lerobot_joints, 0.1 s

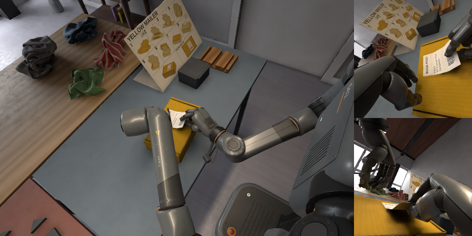R joints 0 16 -54 93 -83 -68 115, 506 -37 107, 80 -5 -60, 55 -35 75, 0, tips 17 40 123, 24 51 125, 6 44 69, -13 41 61. L joints 31 30 -36 101 45 -70 -4, 586 57 117, -1 3 -100, -63 77 3, 26, tips 17 -26 124, 25 -68 125, 6 -68 125, -15 -69 121. Torso joints 731. Base. Camera 230 311 794, 37 -41 -83, -83 -55 -10
{"right_j1.pos": -0.3, "right_j2.pos": 16.2, "right_j3.pos": -54.2, "right_j4.pos": 93.2, "right_j5.pos": -83.1, "right_j6.pos": -68.1, "right_j7.pos": 115.2, "right_grip.pos": 0, "right_thumb_x.pos": 16.7, "right_thumb_y.pos": 39.7, "right_thumb_z.pos": 123.2, "right_index_x.pos": 23.8, "right_index_y.pos": 51.1, "right_index_z.pos": 124.7, "right_middle_x.pos": 5.6, "right_middle_y.pos": 43.7, "right_middle_z.pos": 69.0, "right_ring_x.pos": -13.3, "right_ring_y.pos": 41.4, "right_ring_z.pos": 60.6, "left_j1.pos": 30.9, "left_j2.pos": 29.6, "left_j3.pos": -35.7, "left_j4.pos": 100.8, "left_j5.pos": 45.2, "left_j6.pos": -69.9, "left_j7.pos": -3.6, "left_grip.pos": 27, "left_thumb_x.pos": 17.1, "left_thumb_y.pos": -25.5, "left_thumb_z.pos": 123.6, "left_index_x.pos": 25.4, "left_index_y.pos": -67.8, "left_index_z.pos": 124.9, "left_middle_x.pos": 5.6, "left_middle_y.pos": -67.8, "left_middle_z.pos": 124.5, "left_ring_x.pos": -14.5, "left_ring_y.pos": -68.6, "left_ring_z.pos": 121.2, "t1.pos": 730.7, "forward.pos": 0.0, "left.pos": 0.0, "turn_left.pos": 0.0}

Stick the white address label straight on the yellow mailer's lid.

{"right_j1.pos": -0.3, "right_j2.pos": 16.3, "right_j3.pos": -54.2, "right_j4.pos": 93.3, "right_j5.pos": -83.0, "right_j6.pos": -68.1, "right_j7.pos": 115.3, "right_grip.pos": 0, "right_thumb_x.pos": 17.8, "right_thumb_y.pos": 43.3, "right_thumb_z.pos": 122.1, "right_index_x.pos": 23.9, "right_index_y.pos": 47.6, "right_index_z.pos": 123.5, "right_middle_x.pos": 5.6, "right_middle_y.pos": 43.7, "right_middle_z.pos": 69.1, "right_ring_x.pos": -13.2, "right_ring_y.pos": 41.4, "right_ring_z.pos": 60.5, "left_j1.pos": 30.5, "left_j2.pos": 27.1, "left_j3.pos": -36.7, "left_j4.pos": 99.8, "left_j5.pos": 42.8, "left_j6.pos": -65.9, "left_j7.pos": -3.0, "left_grip.pos": 27, "left_thumb_x.pos": 17.2, "left_thumb_y.pos": -25.3, "left_thumb_z.pos": 123.7, "left_index_x.pos": 25.3, "left_index_y.pos": -68.1, "left_index_z.pos": 124.9, "left_middle_x.pos": 5.6, "left_middle_y.pos": -68.1, "left_middle_z.pos": 125.1, "left_ring_x.pos": -15.1, "left_ring_y.pos": -69.3, "left_ring_z.pos": 121.3, "t1.pos": 730.7, "forward.pos": 0.0, "left.pos": 0.0, "turn_left.pos": 0.0}
